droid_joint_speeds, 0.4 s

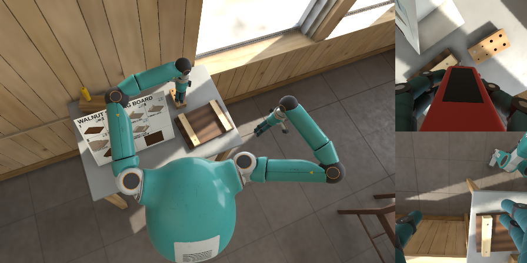R joints 104 136 -59 132 122 -94 -84, 283 -411 236, 0 0 -100, -34 94 0, 110, tips 0 -64 146, 12 63 146, -12 63 147. L joints 133 38 -81 82 -71 92 53, 509 -21 212, 0 0 -100, 94 -34 0, 35, tips 0 27 145, 12 -26 146, -12 -26 146. Torso joints 372. Base. Camera -142 99 1359, 36 -14 -92, -14 -99 9

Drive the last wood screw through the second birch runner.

[0.00, 0.00, 0.00, 0.00, 0.00, 0.00, 0.00, 0.13, 0.000, 0.000, 0.000, 0.000, 0.000, 0.000, 0.000, 0.000, 0.000, -0.08, -0.10, 0.02, -0.39, -0.10, 0.06, -0.84, 0.84, 0.000, 0.000, 0.000, 0.000, 0.000, 0.000, 0.000, 0.000, 0.000, 0.000, 0.000, 0.000, 0.000]
